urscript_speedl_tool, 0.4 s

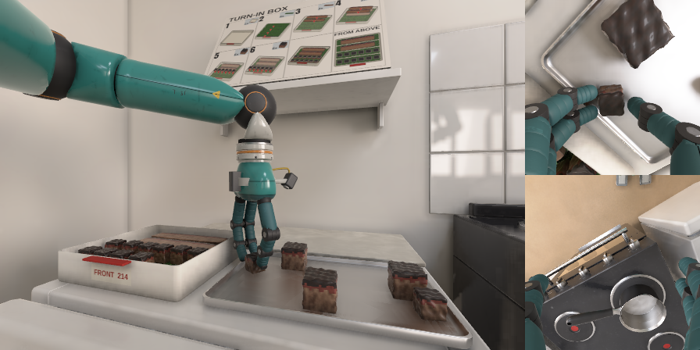R 351 -160 -35, 0 100 0, -69 0 72, 126, tips 0 -75 146, 12 74 147, -12 74 147. L -12 127 418, 1 100 0, 48 -1 -88, 29, tips 0 24 146, 12 -23 147, -12 -22 147. Base. Head 46 0. Camera 1008, 0 0 100, 100 0 0

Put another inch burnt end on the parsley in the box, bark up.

speedl(in_tool([0.000, 0.000, 0.000, 0.00, 0.00, 0.00]), a=5) # right
rq_move(0) # right
set_thumb([0.000, 0.000, 0.000]) # right
set_index([0.000, 0.000, 0.000]) # right
set_middle([0.000, 0.000, 0.000]) # right
speedl(in_tool([0.000, 0.000, 0.000, 0.00, 0.00, 0.00]), a=5) # left
rq_move(221) # left
set_thumb([0.000, -0.011, -0.005]) # left
set_index([0.000, 0.006, -0.002]) # left
set_middle([0.000, 0.007, -0.002]) # left
set_base([0.000, 0.000, 0.000])
set_head([0.00, 0.00])
